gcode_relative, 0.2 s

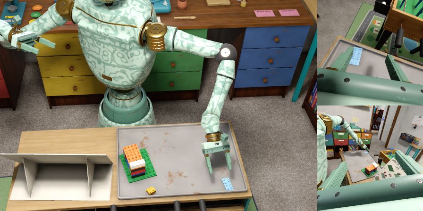R 415 -114 475, -7 99 -11, 91 11 39, 110. L 361 693 104, 56 52 -65, 67 -74 -1, 74. Base. Camera 1378 903 1490, -63 -31 -71, -47 88 2

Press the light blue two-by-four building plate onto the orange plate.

T2 G91 G1 X-10.5 Y26.5 Z-20.4 A0.3 B-0.1 C-0.8 S75.0
